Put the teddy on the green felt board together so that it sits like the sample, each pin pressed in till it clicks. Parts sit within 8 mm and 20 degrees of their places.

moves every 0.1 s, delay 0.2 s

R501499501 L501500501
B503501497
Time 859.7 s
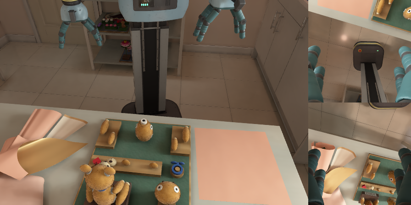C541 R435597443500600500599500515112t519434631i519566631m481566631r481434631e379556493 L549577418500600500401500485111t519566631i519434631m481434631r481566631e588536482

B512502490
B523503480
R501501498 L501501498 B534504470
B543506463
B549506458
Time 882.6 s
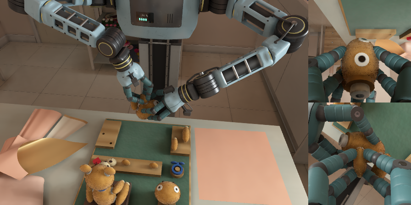C541 R490630405539592500415535461007t519489629i519512630m481511630r481489631e403555436 L495641402417555509488499401033t519524630i519474630m481476630r481526631e606581424

Rt500498500i500502500m500502500r500498500
R499498501t500496500i500504500m500504500r500496500
R496490501t500489500i500511499m500511499r500488499
R491479502t500476501i500524500m500523500r500475499
R486470502500502500500t500479501i500520501r500478500
R483466501501506500500r500485500 L499499501500500499500
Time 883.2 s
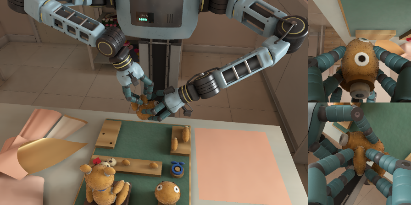C541 R490629405539592499415535461022t519481630i519519630m481519631r481481631e403555437 L496642402417555509489500401033t519524630i519474630m481476630r481526631e606581424

R480475500505517501500r500494500e488487516 L497501497499500491500
R479487498509529501500 L495504493499500483500
R478499498513539502500 L494506488498500474500
R478505497515545502500i500501500 L493508485497500468500
R478508497515548502500 L494508482496499464500
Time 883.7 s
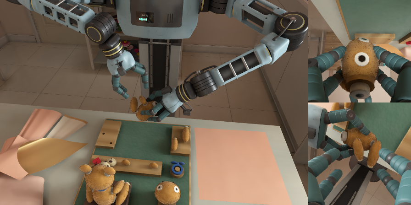C541 R483620405538593497409536481057t519463631i519536631m481537631r481463631e398551443 L495643401422562509488500401033t519524630i519474630m481476630r481526631e604578422

R479509496515549502500e496493507 L494509481495499462500
R479510497515549502500e498492506 L494511481495499462500
R479510497515549502500 L493514482495499464500
R479510496515549503500 L494519487496499472500
R479510496515549503500 L496523492497500482500
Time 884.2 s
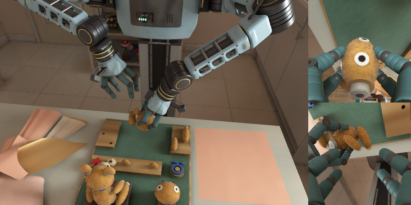C541 R474623403532594494417532546057t519463631i519537631m481537631r481463631e395548446 L493648394459591506489502401033t519524630i519474630m481476630r481526631e581558410

R480510496515549503500 L498520497
R480509496515548502500 L500512500499500496500
R480509496515548502500e498505500
R481509496514547502500e497506500
R483508497512541502500
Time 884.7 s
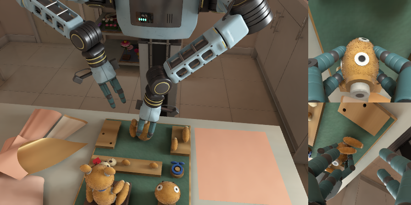C541 R466627401526597494464515592057t519463631i519537631m481537631r481463631e395547448 L492655391479598503489501401033t519524630i519474630m481476630r481526631e564557408

R486507498510533502500 L500500501
R491504499506521502500e499505499
hold
hold
hold
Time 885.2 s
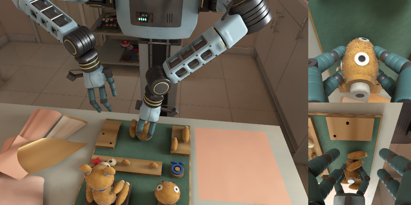C541 R460630400521598497510501600057t519463631i519537631m481537631r481463631e394548448 L492655391479598503490501401033t519524630i519474630m481476630r481526631e564557408

hold
R501500501500500500500
Lt500484495i500528489m500526489r500472489
Lt500494499i500510498m500509498r500490498
Lt500501500i500499500m500499500r500501500
R501499501 Lt500503500i500497500m500497500r500503500
Lt500505500i500496500m500496500r500505500
Lt499508501i500494500m500492500r500506500
Lt499509501i500494500m500492500r500507500
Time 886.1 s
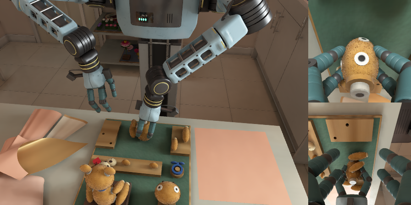C541 R460630400521598497512500599057t519463631i519537631m481537631r481463631e394549448 L492655391479598503490501401038t520526630i519472631m481474631r481528631e564557408

Lt499505501i500496500m500495501r500504500
Lr500501500
Lt500499500
L501498501
L503489501e502494501
L505479500e507486503
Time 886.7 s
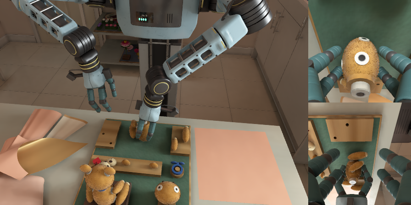C541 R460630400521598497512500599057t519463631i519537631m481537631r481463631e394549448 L492655391479598503490501401052t519534631i519466631m481466631r481534631e564557408

L507471500
L508467500
L510462500500501500500
L512460499500505499500
L520465499498517498500
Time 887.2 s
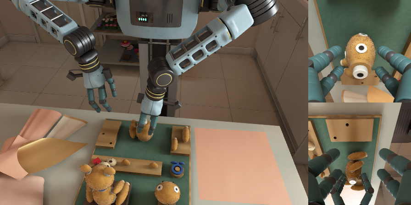C541 R460630400521598497512500599057t519463631i519537631m481537631r481463631e394549448 L494646391479598503490501401052t519534631i519466631m481466631r481534631e566552409

L527474499497529497500
L533486499496539497500
L535495499495545496500
L535500498495547496500
L534503499494548495500
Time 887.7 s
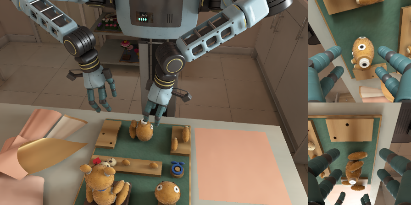C541 R460630400521598497512500599057t519463631i519537631m481537631r481463631e394549448 L503635390483598505460498408052t519534631i519466631m481466631r481534631e576548412

L534503499494548496500e517503504
R502500501 L534504499494548496500
R512503498 L535503499494548496500
R525506494 L535505500494548495500
R538509490 L534511500494547495500
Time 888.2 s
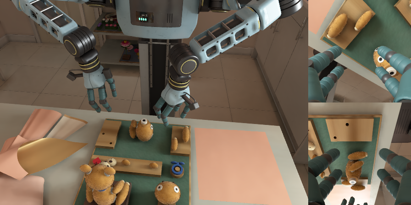C541 R460630400521598497512500599057t519463631i519537631m481537631r481463631e394549448 L516637389492600505413496451052t519534631i519466631m481466631r481534631e584549413

R547511488 L532519500495544496500
R551513487 L524528500496533497500e512518501
R552513487 L515532500497521498500e505523497
R548512488 L507525501498511499500
R541510490
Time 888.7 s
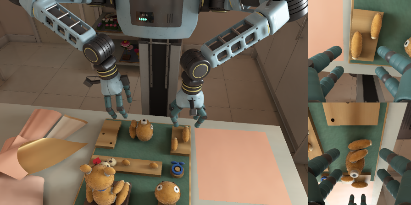C541 R475634396520598498512500599057t519463631i519537631m481537631r481463631e404550438 L528643389499600501400499505052t519534631i519466631m481466631r481534631e591552415

R528506494
hold
R506501500
hold
hold
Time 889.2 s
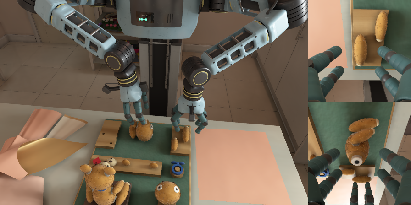C541 R488637392520598498512500599057t519463631i519537631m481537631r481463631e416552429 L529648389500600500401500512052t519534631i519466631m481466631r481534631e592557415

hold
L500500501
hold
R499500501
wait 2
R501512499 L499507500t500490500i500511500m500510500r500489500
R504525498 L498515499t500493499i500510499m500511498r500490499
R506537497 L498521499t500496500i500504500m500504500r500496500
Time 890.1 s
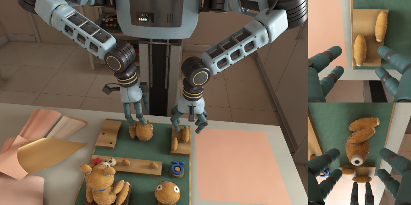C541 R488638392521598497512500599057t519463631i519537631m481537631r481463631e416552429 L529648389500600500401500512051t519534631i519466631m481466631r481534631e592557415

R507542496 L499521499t500496500i500504500m500505500r500496500
R507538498 L499520500500500500500t500491498i500513497m500513497r500487497
R505530499500501500500e513515493 L500517501t500496500i500503500m500503500r500497500
R503518501 L500512502t500493498i500511497m500512497r500488497
R502509501 Lt500502501i500496501m500496501r500504501
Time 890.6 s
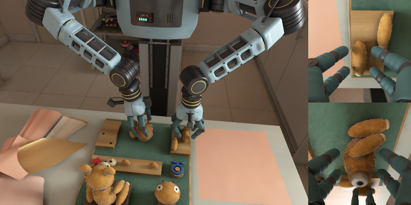C541 R490652391521598498512500599057t519463631i519537631m481537631r481463631e421559426 L529656388500600500401500512027t519522630i519479630m481479630r481521630e590560413

Lt500502501m500496501
Lm500493502r500506502
Li500497501m500496501
hold
Rt499506500i500494500m500494500r500506500 Lt500496500i500504501m500505500r500495500
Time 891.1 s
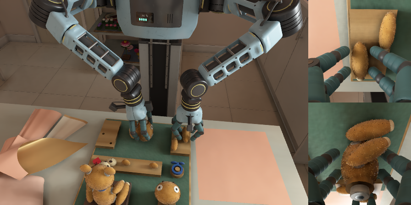C541 R491655391521598498512500599057t519463631i519537631m481537631r481463631e423561425 L529658388500600500401500512029t519523631i519477630m481477631r481523631e589562413

Rt499512500i500488500m500488500r500512500
Rt500512500i500488500m500488500r500512500 Lt500495500
Rt500512500i500488500m500488500r500512500 Lt500495500i500505500m500505500r500495500
Rt500503499i500494498m500494498r500506498 Lt500496500i500506500m500505500r500495500
Rt500512496i500479493m500479493r500519493 Lt500495500m500502500r500498500
Rt500521492i500466485m500465485r500532486 Lt500495500i500506500m500500499r500501500
